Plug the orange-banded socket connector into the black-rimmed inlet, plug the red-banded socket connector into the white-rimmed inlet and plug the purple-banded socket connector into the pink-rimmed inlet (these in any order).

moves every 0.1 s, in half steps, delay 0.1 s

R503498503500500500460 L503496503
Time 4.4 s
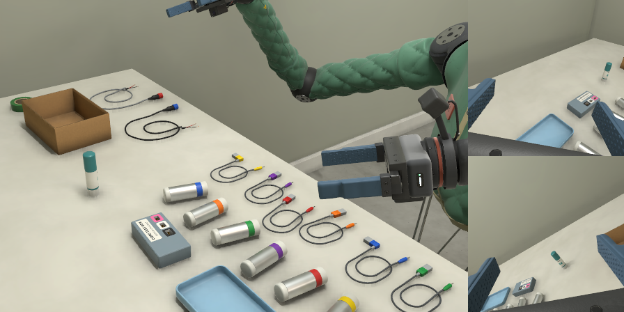C529 R470589585434507425433540562110e564678690 L530597411403522514518518597110e704577366

R518502500501498499460
R541510498507496496460
R567520497513492494460
R585526494517490493460
R597532492519488491460
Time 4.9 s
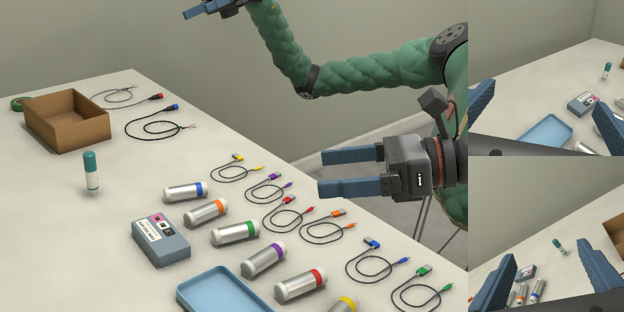C529 R480593585438514423432538562058e567676693 L530597411403522514518518597110e704577366

R601534491520488490480
R603536492522488489500
R604536494522488489500 L501498501
R604534494520488490500
R603534492520486490500
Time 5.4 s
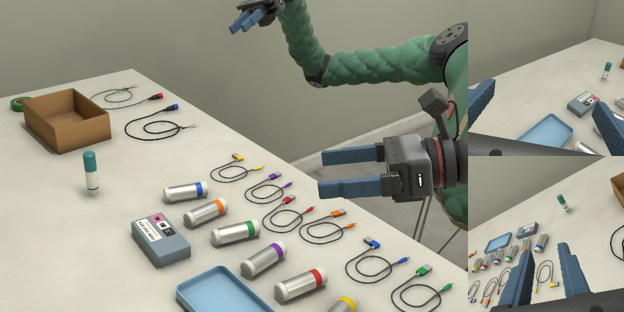C529 R505602582447533422429533562027e576671704 L530597411403522514518518597110e704577365

R597532492520488490500
R588528494518488490500
R574522496515490492500
R555516499510492494500
R534510499507496496500
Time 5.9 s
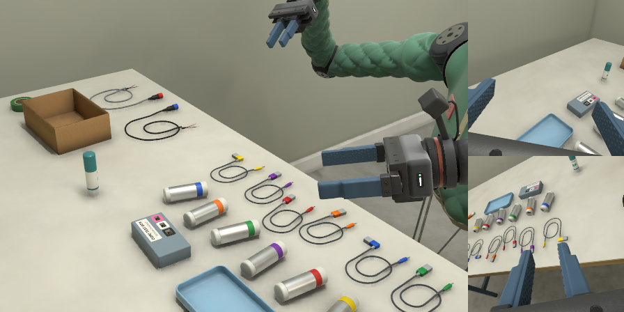C529 R527609580457548424425529560027e583664711 L530597411403522514518518597110e704577365

hold
hold
hold
hold
R503496503
R505494503
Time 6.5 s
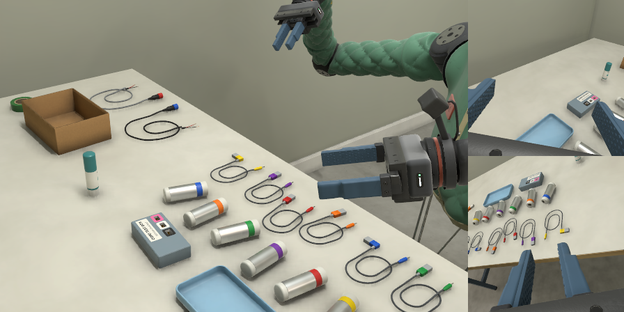C529 R530611580459551424425528560027e584663712 L530597411403522514518518597110e704577365

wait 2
R503498503
hold
R500498500499498499500
R498500494499498496500
R495502488499498493500
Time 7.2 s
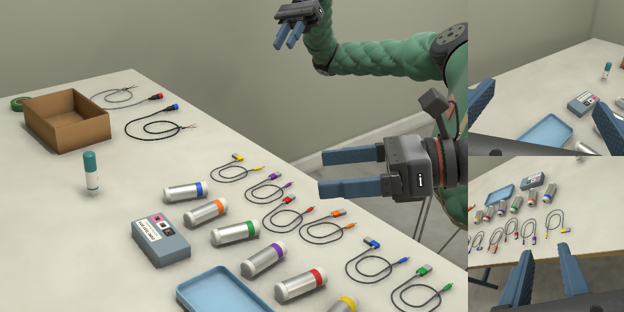C529 R530610580460551424425529559027e584663712 L531597411403522514518518597110e704577365

R494504484499498490500
R491506478498496486500
R488508471498494483500
R487510464500494482500
R488510457501494480500
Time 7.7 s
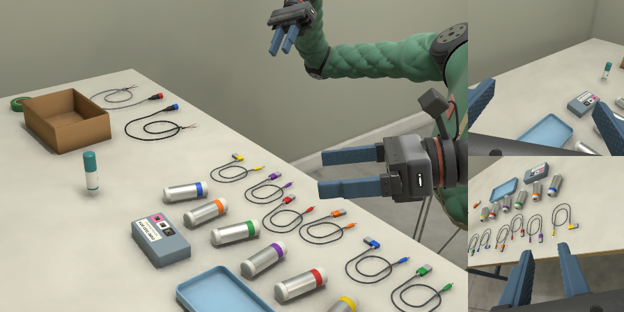C529 R527612574469554422427539556027e576664707 L530597411403522514518518597110e704577365

R489510451501492477500
R491512444502490475500e439496449
R491514439503490473500e437492447
R493514432506490473500e430488436
R496514426509488474500e426486429
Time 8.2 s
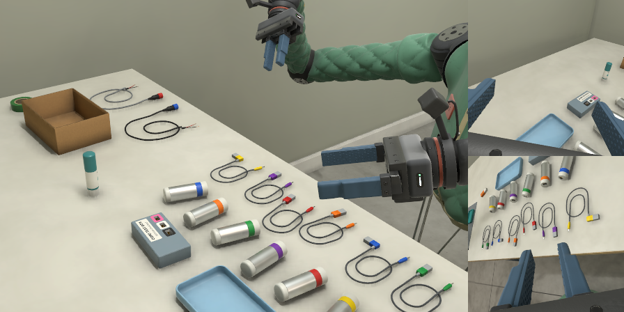C529 R524616559488561422433553552027e561663695 L530597411403522514518518597110e704577365

R501514419512488471500e424480423
R504516417515488471500e424476417
R507518411519486473500e423472410
R513518409522486473500e425462406
R517520408524488473500e429456405
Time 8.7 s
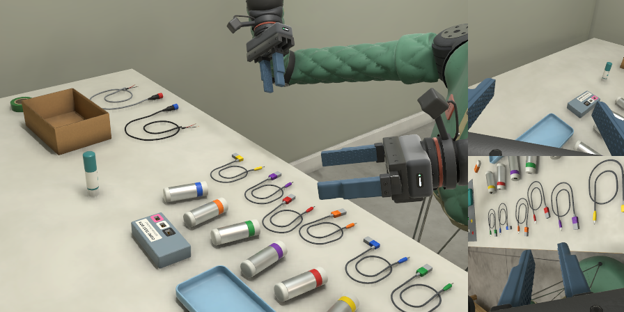C529 R524621537513571431442562553027e542658675 L530597411403522514518518597110e704577366

R521520412527490476500e436452407
R524522412528490478500e439450401
R526522415531490481500e444446397
R529524418534490484500e450444398
R532522421535492485500e455438398
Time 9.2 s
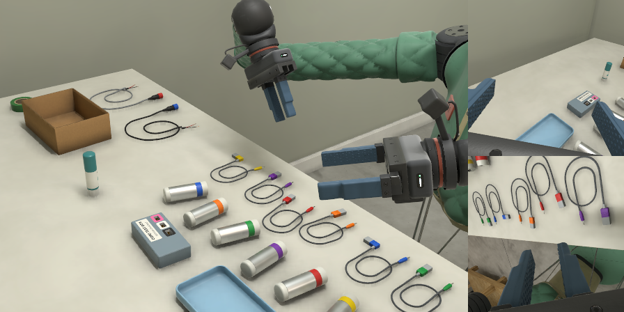C529 R529628513535581453449558563027e525645650 L530597411403522514518518597110e704577366

R531526427536494487500e462438400
R531526432536496489500e468438397
R529526439536496492500e475438405
R527524446534498496500e481442402
R524522452536498498500e486442411
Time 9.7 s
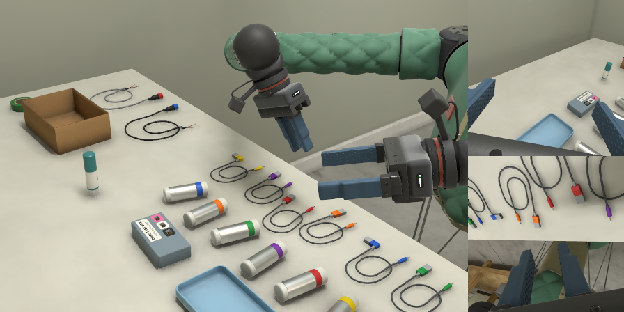C529 R537636495546588484451540577027e516629625 L530597411403522514518518597110e704577366

R523522456531498499500e488448414
R521522460530500500500e495450422
R519522467528502502500e498456425
R516514475525502502500e500462431
R513512478524500503500e502460439
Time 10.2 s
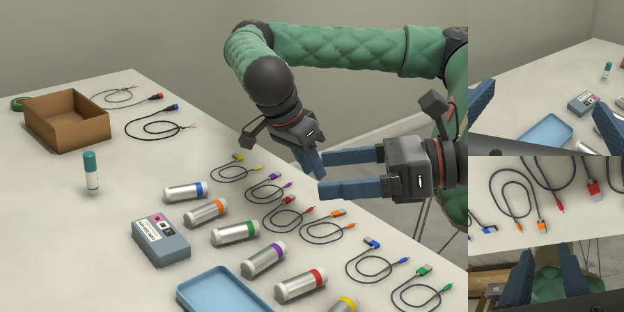C529 R542642484546588508451517586027e514615605 L530597411403522514518518597110e704577366

R513516481521500503500e503470444
R510510484517502504500e504474451
R506506489514502504500e504482462
R506504495510500502500e503488468
R504502496506500500500
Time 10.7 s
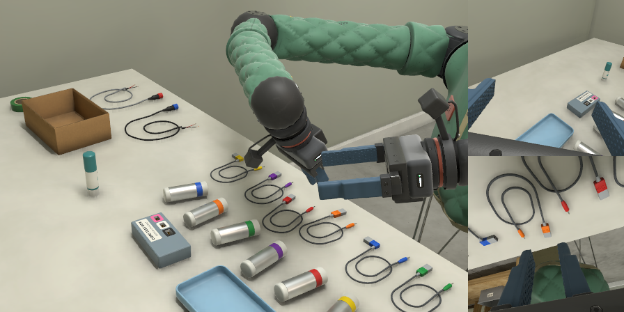C529 R544645480544587523452502587027e515606593 L530597411403522514518518597110e704577366

hold
hold
hold
R511512506e502484496
R521530511500502503500e503474500
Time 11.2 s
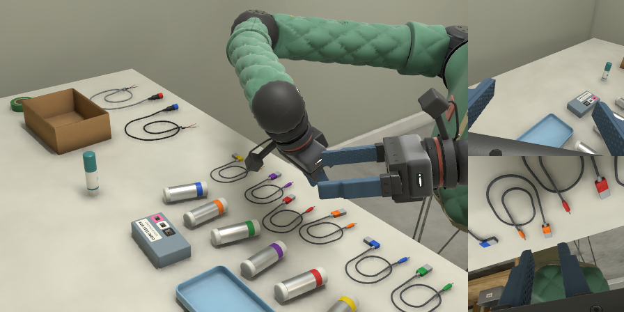C529 R544646479544586524452500588027e515605592 L530597411403522514518518597110e704577366

R523538514e501486504
R523540514e498512504
R522540513e497522503
R523542514
R522536513500502500500
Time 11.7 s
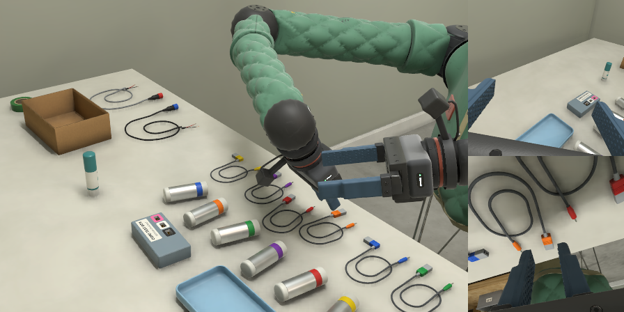C529 R549655482544587524452500588027e515603594 L530597411403522514518518597110e704577365

R519528513
R515522508
R511516506
R507508505
hold
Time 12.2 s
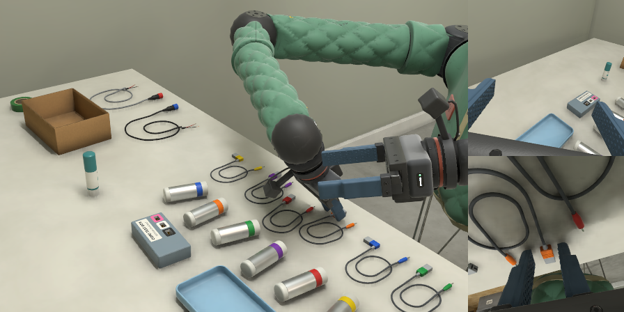C529 R553664484544587524453500588027e515607596 L530597411403522514518518597110e704577365

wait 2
R503496500500500500473
hold
R501498501
hold
R503498503
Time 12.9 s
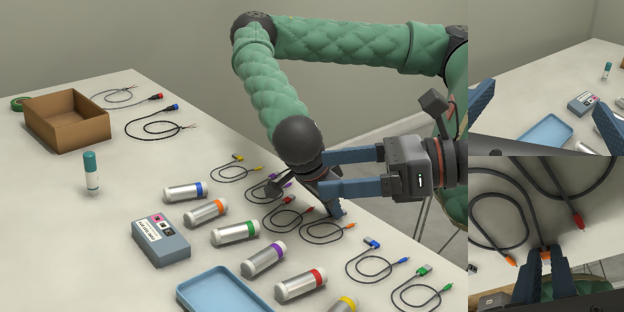C529 R553664484544587524453500588012e515607596 L530597411403522514518518597110e704577365

hold
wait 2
R501470501498500504500
R499442501495500510500
R491422502487498519500
R483418502483498529500
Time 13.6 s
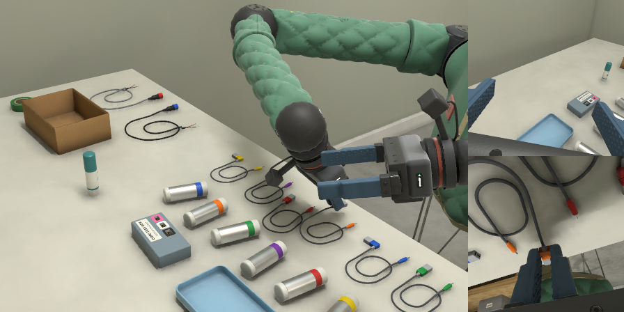C529 R553657484540589522453500588012e515603597 L530597411403522514518518597110e704577365

R469418504481498533500
R457426506481500533500
R440436510479498534500
R426446512479498534500
R417460515479498534500
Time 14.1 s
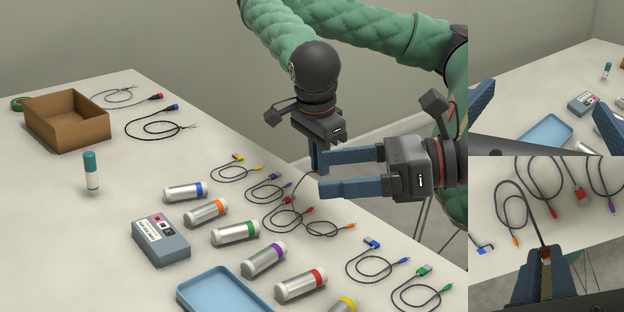C529 R543640485515599507452501588012e518586606 L531597411403522514518518597110e704577365

R416472510479498534500
R412478503479498534500
R411482493479498534500
R410488483479500534500
R411492472479500534500
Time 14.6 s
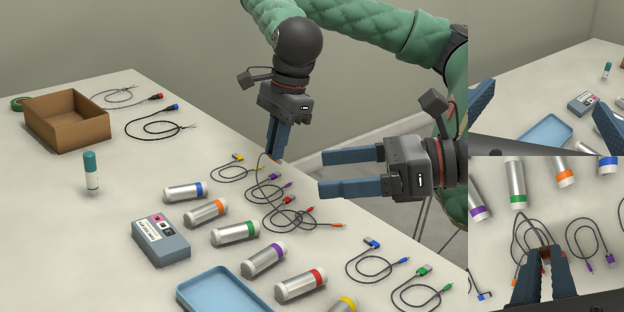C529 R518632486482598488449502586012e520581617 L530597411403522514518518597110e704577365

R414496464479498534500
R418498458481498536500
R424502453478498535500
R425504449478498535500e493516474
R425506446478498535500
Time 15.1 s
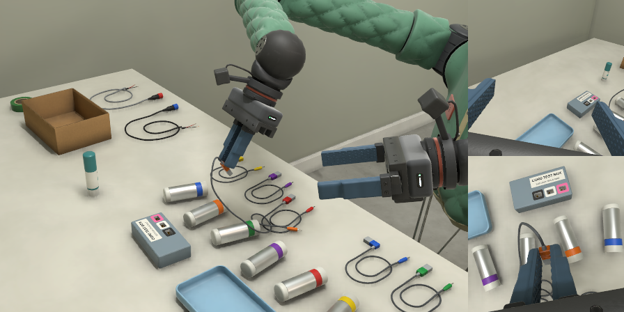C529 R496633475455585471448502585012e520583617 L530597411403522514518518597110e704577365

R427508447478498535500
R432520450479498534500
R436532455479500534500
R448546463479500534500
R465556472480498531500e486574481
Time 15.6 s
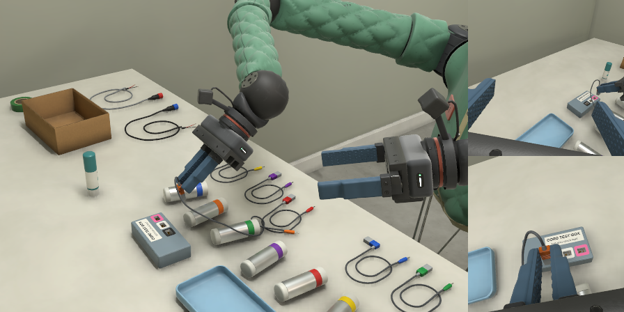C529 R479637463435564459447500585012e517591611 L530597411403522514518518597110e704577366

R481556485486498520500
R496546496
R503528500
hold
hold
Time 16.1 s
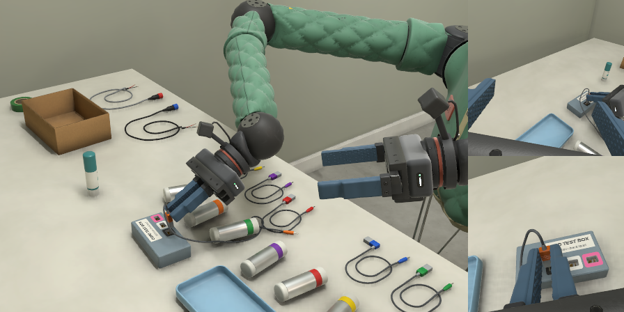C529 R474649459427550453446500584012e515603610 L530597411403522514518518597110e704577366

hold
hold
R500500503497500508500
R501504504490500516500
R501506507487500519500
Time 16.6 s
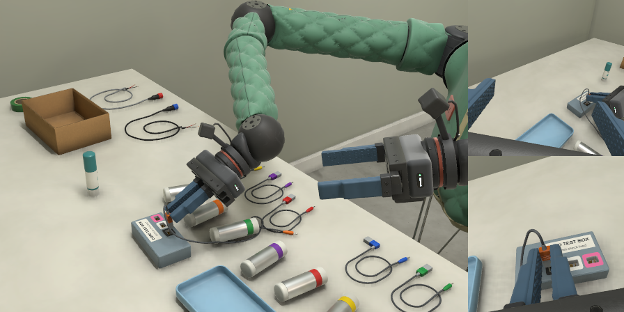C529 R474650459426547452446499584012e515604610 L530597411403522514518518597110e704577366

R501504507489500518500e497534500
hold
hold
hold
hold
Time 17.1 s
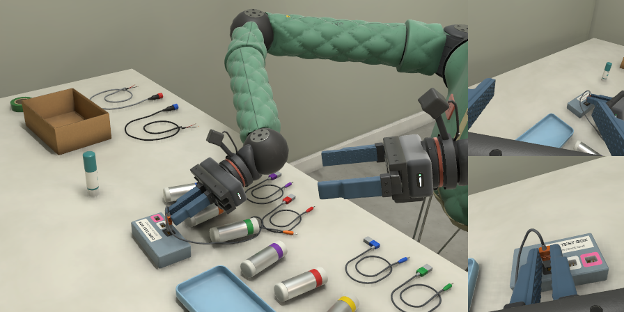C529 R474651460422536450446499584012e514610612 L530597411403522514518518597110e704577365

R500498503
R500500503500502503500
R501502501
R503504500
R501504501
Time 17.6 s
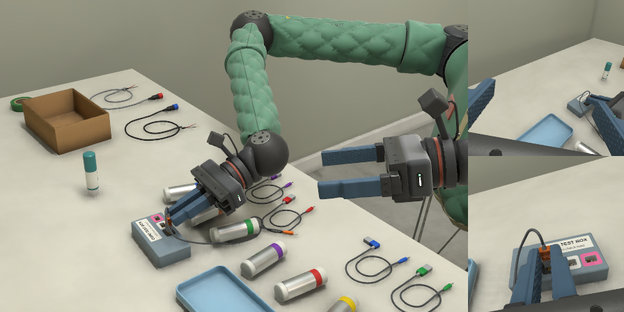C529 R473652460421536450446499584012e514611611 L530597411403522514518518597110e704577365

R503504503
R503504503
R503504503
hold
R501502501
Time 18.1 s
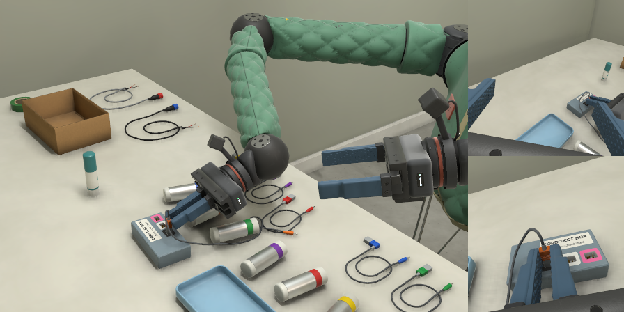C529 R473653460421535450446499584012e514612611 L531597411403522514518518597110e704577365

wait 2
R501504501
R501508501
R500512503
R500514503
R500516503
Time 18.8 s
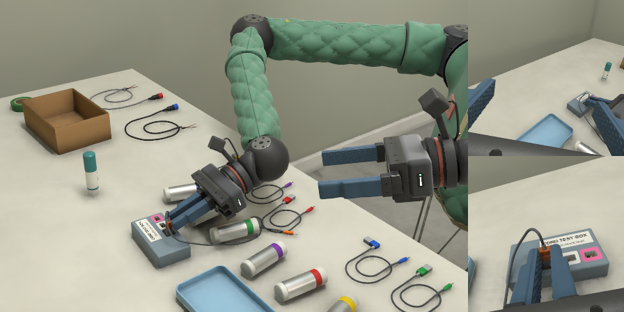C529 R473654460420534450446499584012e514614611 L531597411403522514518518597110e704577365

R501518501502500496500
hold
R501512501
hold
hold
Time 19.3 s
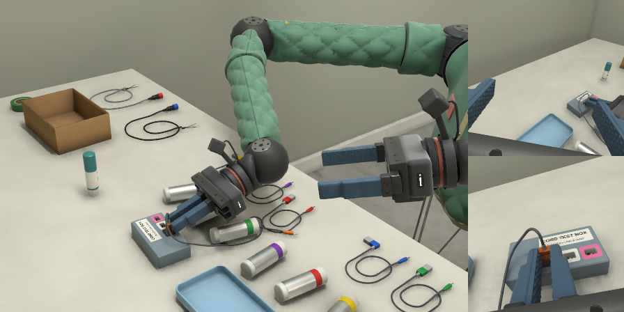C529 R473655460420534450446499584012e514615611 L531597411403522514518518597110e703577365

R501508501
R501504501e499494490
R501500501e501490492
R501496501
hold
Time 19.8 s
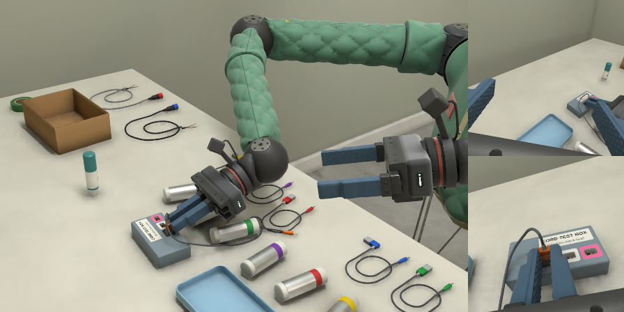C529 R473655460421535450446499584012e514614611 L530597411403522514518518597110e703577365

hold
hold
hold
R503496503500500500510
R503496503500500500508
hold
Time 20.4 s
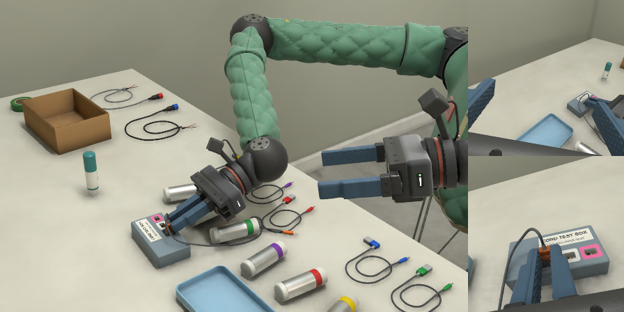C529 R473655460421536450446499584012e514613611 L530597411403522514518518597110e704577366

hold
hold
hold
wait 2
R515490511
R531480520
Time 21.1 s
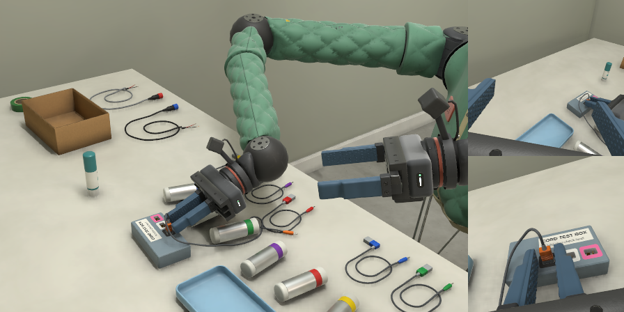C529 R473655460421536450446499584020e514613611 L530597411403522514518518597110e704577366

R549464531504496496500e504464523
R563454538509494489500
R575454549515490484500
R586470558518488478500e514438546
R591480567520488477500e518432551
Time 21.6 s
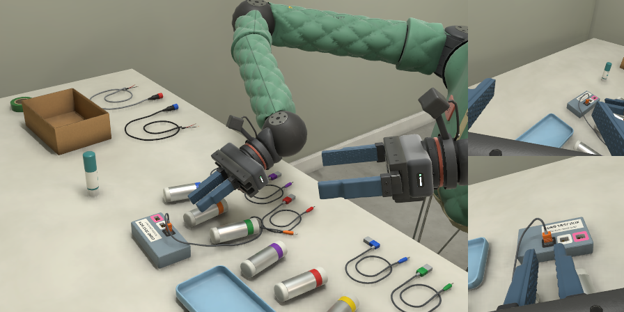C529 R486647468426544450443498582020e516603620 L531597411403522514518518597110e704577366

R596488570520486477500e521438551
R596494570521486476500e521448551
R598494571521486476500e522450550
R598496571521488476500e523452547
R599496573521488476500e523460547
